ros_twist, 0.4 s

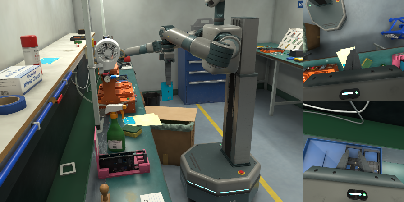R 793 -695 21, 53 1 -85, 2 -100 -1, 35. L 444 337 238, 0 1 -100, 1 100 1, 0. Base. Camera 692 1726 632, -10 -94 -33, -99 12 -3

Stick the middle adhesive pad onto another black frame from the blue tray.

right_twist: {linear: {x: 0.000, y: 0.000, z: 0.000}, angular: {x: 0.00, y: 0.00, z: 0.00}}
right_gripper: {position: 0.042}
left_twist: {linear: {x: 0.000, y: 0.000, z: 0.000}, angular: {x: 0.00, y: 0.00, z: 0.00}}
left_gripper: {position: 0.001}
cmd_vel: {linear: {x: 0.000, y: 0.000}, angular: {z: 0.000}}
